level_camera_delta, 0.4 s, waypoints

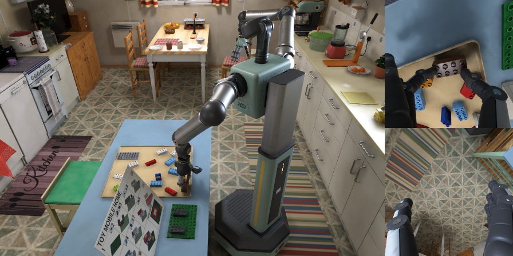R 344 716 1995, 0 100 0, -76 0 -65, 126, tips 0 -75 145, 23 74 147, 0 74 147, -23 74 147. L -70 1063 1058, -1 100 1, -46 0 -89, 40, tips 0 29 144, 23 -93 137, 0 -28 146, -23 -89 139. Base. Camera 1112, -2 56 83, 100 3 0

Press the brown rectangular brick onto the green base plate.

R501500500 L509461441500497500485t500489497i500505504m500517495r500508504 B500500500
